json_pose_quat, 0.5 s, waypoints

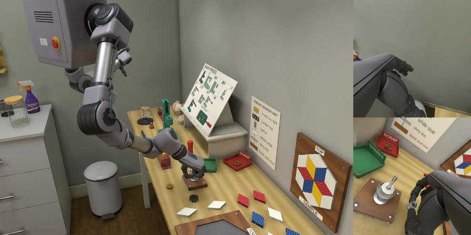R 176 -444 66, 0 0 -100, 70 -71 0, 2, tips 15 32 108, 22 55 109, 5 44 67, -11 40 59, -27 37 54. L 545 418 300, 38 6 -92, 2 -100 -5, 96, tips 15 12 123, 26 -105 124, 5 -106 125, -16 -106 122, -40 -102 103. Camera -637 -1060 779, 70 60 -40, 64 -77 -4
{"right": {"position": [0.176, -0.444, 0.066], "rotation": [0.001, -0.925, -0.381, -0.002], "gripper": 0.002, "thumb": [0.015, 0.032, 0.108], "index": [0.022, 0.055, 0.109], "middle": [0.005, 0.044, 0.067], "ring": [-0.011, 0.040, 0.059], "little": [-0.027, 0.037, 0.054]}, "left": {"position": [0.545, 0.418, 0.300], "rotation": [0.027, -0.981, -0.003, -0.194], "gripper": 0.096, "thumb": [0.015, 0.012, 0.123], "index": [0.026, -0.105, 0.124], "middle": [0.005, -0.106, 0.125], "ring": [-0.016, -0.106, 0.122], "little": [-0.040, -0.102, 0.103]}}

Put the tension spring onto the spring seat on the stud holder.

{"right": {"position": [0.221, -0.411, 0.122], "rotation": [0.000, -0.885, -0.465, -0.001], "gripper": 0.001, "thumb": [0.017, 0.037, 0.106], "index": [0.022, 0.051, 0.107], "middle": [0.005, 0.044, 0.063], "ring": [-0.012, 0.042, 0.056], "little": [-0.027, 0.039, 0.051]}, "left": {"position": [0.546, 0.418, 0.301]}}
